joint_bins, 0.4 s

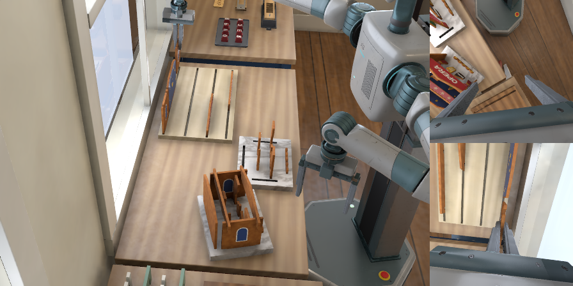R joints 93 52 -100 52 -84 83 -77, 711 -593 167, 4 0 -100, 97 -23 4, 7. L joints 100 84 -86 130 -81 100 -79, 399 445 258, 0 0 -100, -81 58 0, 128. Torso joints 724. Base. Camera 878 1407 1343, -13 -75 -65, -99 15 3

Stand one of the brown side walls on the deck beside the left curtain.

158 123 123 121 132 154 123 0 128 128 128 128 128 128 128 255 129 128 128 128
